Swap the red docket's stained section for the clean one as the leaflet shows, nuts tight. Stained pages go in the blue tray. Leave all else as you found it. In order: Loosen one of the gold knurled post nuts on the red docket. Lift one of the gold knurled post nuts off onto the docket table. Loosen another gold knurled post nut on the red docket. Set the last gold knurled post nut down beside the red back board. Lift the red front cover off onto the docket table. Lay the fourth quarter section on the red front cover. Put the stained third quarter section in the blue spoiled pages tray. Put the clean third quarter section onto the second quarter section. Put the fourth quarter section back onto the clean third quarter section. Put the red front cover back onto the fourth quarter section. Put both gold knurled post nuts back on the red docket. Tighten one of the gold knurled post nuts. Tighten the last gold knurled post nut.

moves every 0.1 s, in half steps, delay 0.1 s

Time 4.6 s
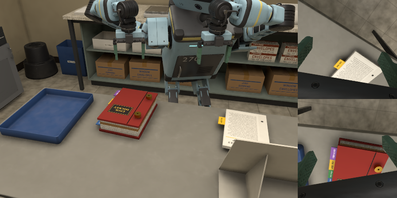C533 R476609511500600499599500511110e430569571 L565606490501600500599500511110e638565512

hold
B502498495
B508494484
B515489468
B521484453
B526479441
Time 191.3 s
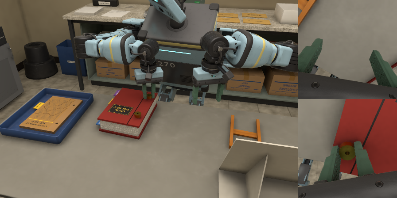C533 R498639473500600500401500487024e429593506 L551621436500600501402500480080e623585454

R500500500500610500500
R500500500502610501500
R500500500502608501500e504484501
R500500500500608503500
R500500500500610503500
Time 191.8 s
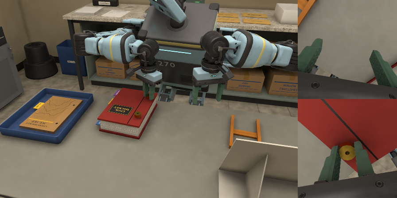C533 R498639473500600500447500585024e429589507 L550621436500600501402500480080e623585454

R500500500502610501500e499482504
R500500500502608501500
R500500500502608501500
R500500500502610501500e502480504
R500500500502610501500
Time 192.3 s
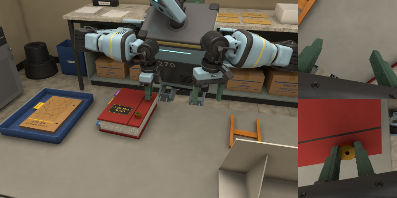C533 R498639473500600500536500593024e429586508 L551621436500600500402500480080e623585454

R500500500502608501500
R500500500502608501500e505478504
R500500500502610501500
R500500500500610503500
R500500500500610503500e508478503
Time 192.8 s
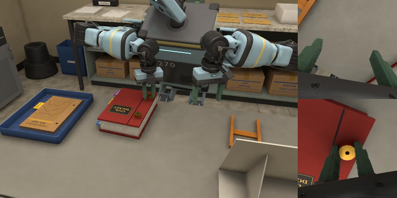C533 R498639473500600500599500516024e429580509 L550621436500600500402500480080e623585454

R500500500500608500500
R500500500502608501500e506478505
R498500499500608503500
R500500500500610503500e508474506
R498500499500610503500
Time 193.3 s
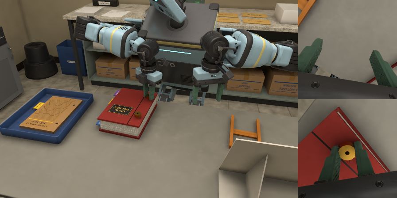C533 R498639473500600500564500424024e431574510 L551621436500600500402500480080e623585454

R498500499500608503500e514472505
R498500499500600503500
R498500499502564501500
hold
R498500499500504500500
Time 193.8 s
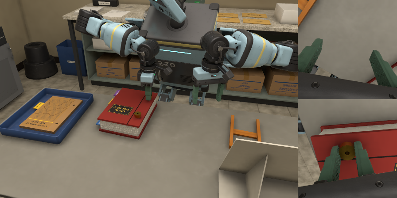C533 R498639473500600500481500402024e433569512 L551621436500600500402500480080e623585454

hold
hold
R498500499500454500510e500506497
R498500499500406500500
R500500500500390500500
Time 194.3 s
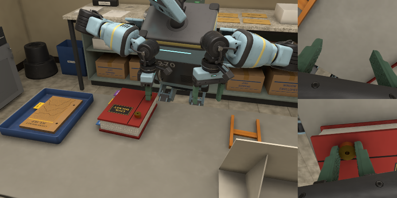C533 R498639473500600500492500400032e433569512 L551621436500600500402500480080e623585454

R502502501500392500500e493524492
R502500501500392500500
R500500500500390500500
R498502499502390501500e495524494
R500500500502390501500
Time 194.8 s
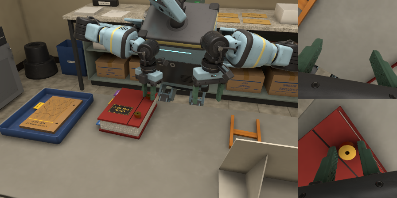C533 R498639473500600500588500452034e430577509 L551621436500600500402500480080e623585454

R502498501501392498500e496520495
R499500502501392498500
R500502500500390500500e499518494
R500502500500390500500
R500500500500392500500e498518496
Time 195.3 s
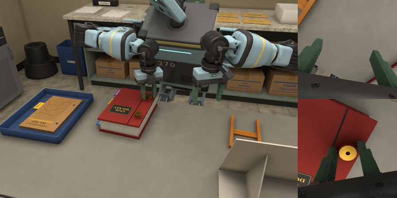C533 R498639473500600500591500542034e429582508 L550621436500600500402500480080e623585454

R500500500500392500500
R500500500500390500500e500512497
R500500500500390500500
R500500500500392500500
R500500500501392498500e500514497
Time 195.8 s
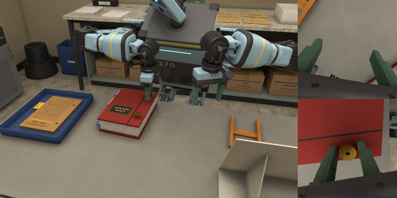C533 R498639473500600500510500599034e429586507 L551621436500600500402500480080e623585454

R500500500500392500500
R500500500500390500500
R500500500500390500500e500512497
R500500500500392500500
R500500500501392498500
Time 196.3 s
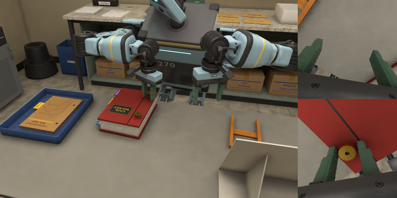C533 R498639473500600500420500560034e429591506 L550621436500600500402500480080e623585454

R500502500501390498500e502512497
R500500500500390500500
R502500501500390500500
R500500500500392500500e502512497
R500500500500406500466
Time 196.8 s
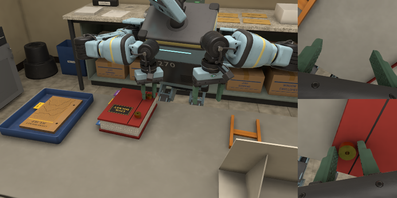C533 R498639473499600500412500452034e429595506 L551621436500600500402500480080e623585454

R500500500500482500500
R500500500500566500500e498488503
R500500500500604500500
R500500500500610500500
R500500500500608500500e498486503
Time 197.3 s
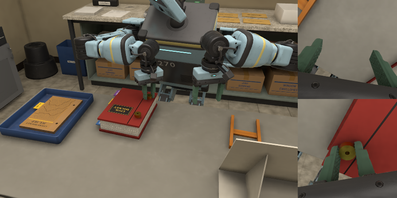C533 R498639473500600500406500467025e429594506 L550621436500600500402500480080e623585454

R500500500499608502500
R500500500499610502500
R500500500499610502500e500486503
R500500500500610500500
R500500500500608500500e500486503
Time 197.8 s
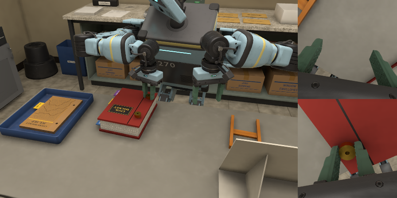C533 R498639473500600500430500572025e429590507 L551621436500600500402500480080e623585454

R498500499500608500500
R498500499502610501500e499482504
R500500500502610501500
R500500500500608503500
R500500500500608503500e502478504
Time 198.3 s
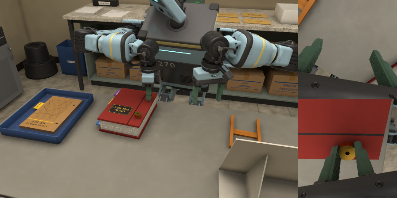C533 R498639473500600500516500599024e429587507 L551621436500600500402500480080e623585454

R500500500502610501500
R500500500500610500500
R500500500500608500500e505480504
R500500500502608501500
R500500500502610501500
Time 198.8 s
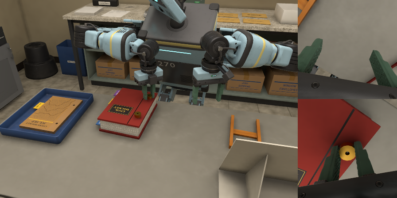C533 R498639473500600500596500527024e429581509 L550621436500600500402500480080e623585454

R498500499499610502500e504478505
R498500499499610502500
R498500499500608503500e506476505
R498500499500608503500
R498500499500610503500e508474506
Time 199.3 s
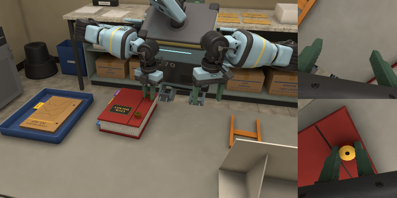C533 R498639473500600500572500431024e431575510 L551621436500600500402500480080e623585454

R498500499500610503500
R498500499500608503500e512468507
R498500499500602503500
R497500500502564501500
hold
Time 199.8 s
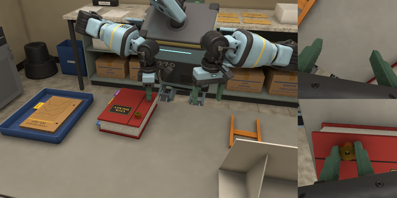C533 R498639473500600500490500401024e433569511 L551621436500600500402500480080e623585454

hold
hold
R498500499502456501510
R498500499502410501500
R499500502500394500500e492524494
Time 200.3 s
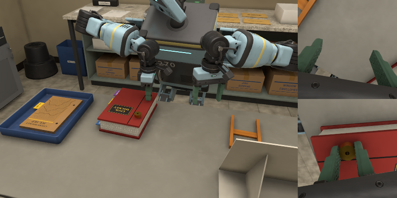C533 R498639473500600500493500400031e432570511 L551621436500600500402500480080e623585454

R500500500500394500500
R502500501500394500500e495522494
R500500500500394500500
R500500500500394500500e496518495
R500502500502394501500
